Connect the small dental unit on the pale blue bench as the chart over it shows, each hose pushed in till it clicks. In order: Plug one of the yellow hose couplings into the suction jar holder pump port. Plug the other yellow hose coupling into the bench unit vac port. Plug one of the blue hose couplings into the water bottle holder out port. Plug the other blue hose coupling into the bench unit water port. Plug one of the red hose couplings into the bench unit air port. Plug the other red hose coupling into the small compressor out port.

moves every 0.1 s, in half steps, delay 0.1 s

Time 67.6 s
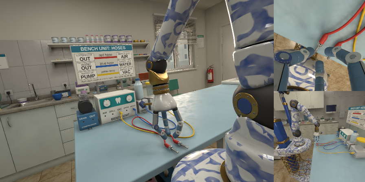C509 R522559357506599488588500547024t500480647i517510647m482511647e553438321

R499518506500498500500
R499536511e502512555
R498546513498496499500e500516563
R498544513e494518555
R498538508e492516543
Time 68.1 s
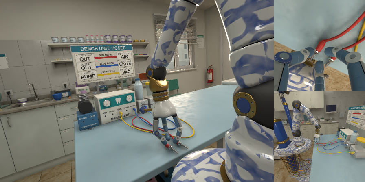C509 R521567359507599487587500549024t500480647i517510647m482511647e553440330

R497528505t500503500i497498500m503498500e494512530
R497516505t500505500i495497500m505497500e495508518
R497508505t500505500i498498501e497504510
R498506504t500499500i503500501m505497499e497504510
R498508504t500499500m506496499e497504510
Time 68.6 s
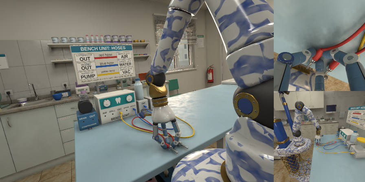C509 R520571361507599488587500549016t500483647i512509646m485509647e551443337

R498508504t500508496i493494496m511493494e497504510
R498508504t500523488i476484483m527483479e498504508
Rt500535476i463476464m538476460e498504508
R501508503t500537472i464475459m535476458
Ri466476461m533476460
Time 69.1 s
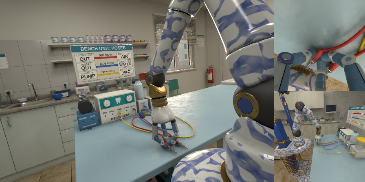C509 R520572361507599487587501549005t500485645i505508643m496507643e551443338

R501506503t500536473i467476462
R502494501
R502480501
R501460498501500498500
R498450499
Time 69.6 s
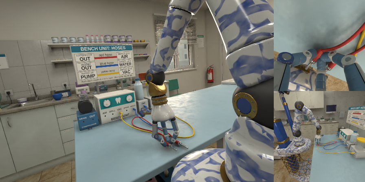C509 R520569361507599487587500549005t500486645i505508642m496507643e552442336

R498456499
R500468500
R500482500
hold
R500500500
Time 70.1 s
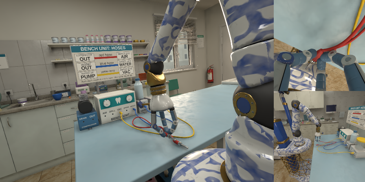C509 R520560361507599488587499549005t500486645i505508642m496507643e553439327

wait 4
R502500501
hold
hold
hold
R489486508500488500500
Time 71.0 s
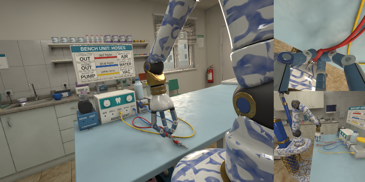C509 R520560361507599488587499549005t500486645i505508642m496507643e553439327

R476472517500474500500
R460462527500458500500
R449458535500448500500
R451470536498442499500
R457486532498440499500
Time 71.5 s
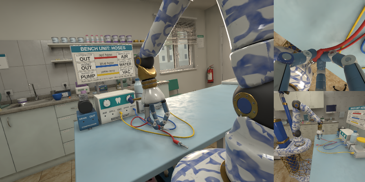C509 R513553367511599490570499571005t500486645i505508642m496507643e551439328

R461496529501442498500e493516541
R458498530503442499500
R457500532500442500500
R454502533500440500500
R455504531500440500500
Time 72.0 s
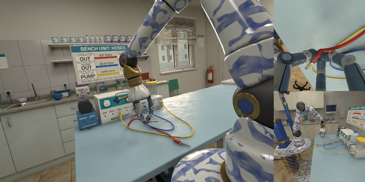C509 R502551375515599497527499596005t500486645i505508642m496507643e548444340

R455502531502442501500
R455502531503442499500
R455502531501440498500
R457504532500442500500
R457502532500442500500e490524533
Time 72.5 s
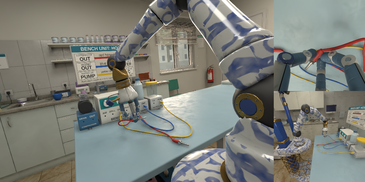C509 R489552384515599506467499594005t500486645i505508642m496507643e543450349

R455502531500442500500e490526533
R455504531502440501500e489526530
R457504532502440501500
R457502532501442498500
R457502532501442498500
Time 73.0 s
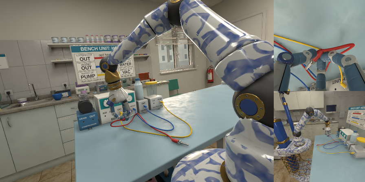C509 R477553393510599513422499562005t500486645i505508642m496507643e540457358

R455502531500440500500
R455502531500440500500
R457504532502442501500
R459504533502442501500e494536530
R460504531500440500500
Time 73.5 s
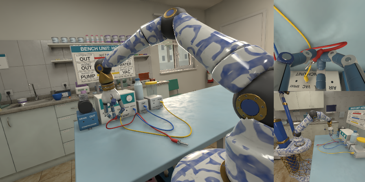C509 R466554401504599517402501518005t500486645i505508642m496507643e536465365

R463508533500444500500
R465512534502450501500
R466520541502458501500
R464528549502464501500
R470532550502470501500
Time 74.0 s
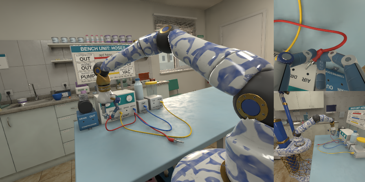C509 R455556410495598517405501467005t500486645i505508642m496507643e532477372

R477528540502478501500
R488514523502488501500
R496504507
R500500500
hold
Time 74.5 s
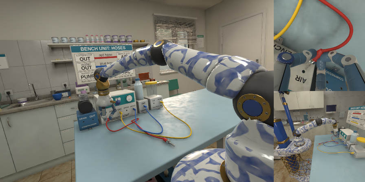C509 R449562420492598516414501449005t500486645i505508642m496507643e527486375

hold
hold
hold
hold
hold
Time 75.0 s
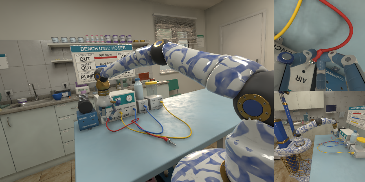C509 R449562420491598516414501449005t500486645i505508642m496507643e527486375

R495496511496498500500
R489496521492496498500
R488498523
R489498517
R494498512505500503500
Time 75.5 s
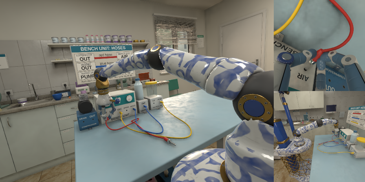C509 R447562423492599512415500447005t500486645i505508642m496507643e523490375

R495498511511500505500
R495496509516500508500
R495498509518500509500
R495496515512500506500
R493496519
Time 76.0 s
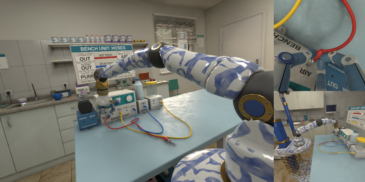C509 R446562426488597521415501447005t500486645i505508642m496507643e525487375

R492498512
hold
hold
hold
R498498504t500533477i469478467m531478465
R499498502501500503500t500519489i483486485m517486484e511502505
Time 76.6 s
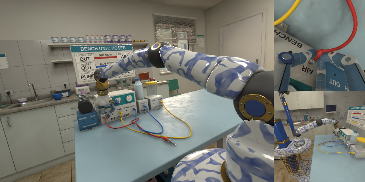C509 R445562427487596523415501447005t500486645i505508642m496507643e524488375

R502498501499500506500t500501500i503498501m496499500
R502498501498502513500t500494502i511503504m488503503
R510498489495504520500i511503503m488503503
R518500478489506526500t500495501i511502503m491502503
R522496469486508531500t500498500i509500502
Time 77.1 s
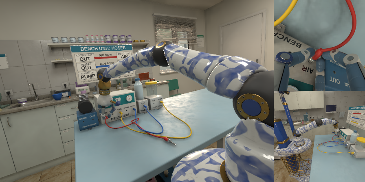C509 R446561426479595521414493449018t500481647i512510645m487509645e531486377

R519498467486506529500t500500499i508499502
R504498470491504518500t500501500i508499502
R488500480i506499502
R486500493i500500501
R492498503i497500499
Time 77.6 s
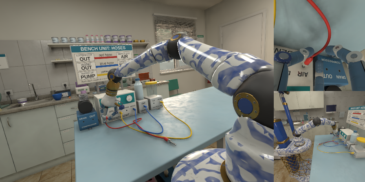C509 R447561419462591516415472455026t500480647i521510647m483510647e543482379

R495498509i496500499
R491500513
R491500518
R489500521
R486498527
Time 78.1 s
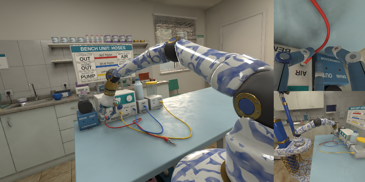C509 R445561421463592514415472455024t500481646i518510647m483510647e541484379

R485500530
hold
R494500512
Rt500499501
R494500512
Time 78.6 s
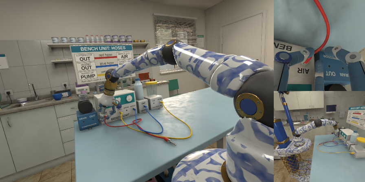C509 R444561424463592514415472456024t500480646i518510647m483510647e538486380

R495500511
R501500498
R509496487
R509478482
R511458479499502497500e516474490
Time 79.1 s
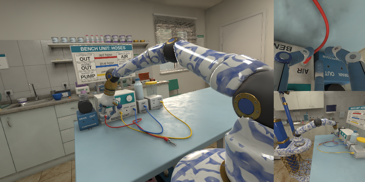C509 R445560422462591515415472455024t500479647i518510647m483510647e540484379

R521446459497518492500
R534444441497538487500
R546454436496552487500
R552472446495560488500
R554486456494564490500
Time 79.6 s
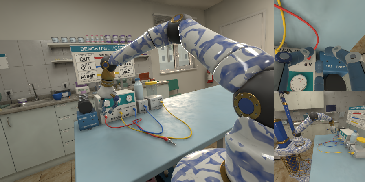C509 R453547409475594522404479483024t500480647i518510647m483510647e542468370

R554494460494566495500
R556498465496566496500e501462458
R557498466494566495500e501470462
R557498466493566496500e500472464
R558500464495566497500e499474466
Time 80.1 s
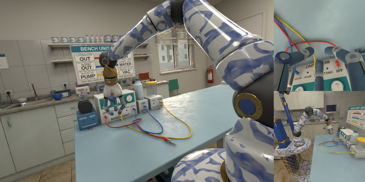C509 R467546400493596526409483537024t500480647i518510647m483510647e543455357

R558500464496566496500
R557500466494566495500
R557498466493566496500
R557500466495566497500
R559500467494566499500
